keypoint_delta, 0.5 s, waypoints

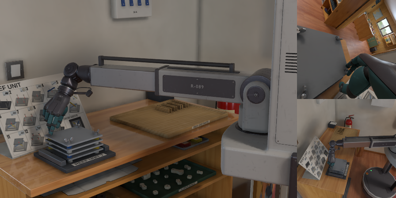R -373 515 1525, -29 94 16, -26 8 -96, 39, tips 15 27 122, 21 93 122, 6 68 123, -9 31 78, -19 32 70. Base. Camera 627, 0 25 97, 100 1 0

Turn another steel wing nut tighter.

R490497475588502506518506543t500500500i499501500m500500500r501500500l500500500 B500500500
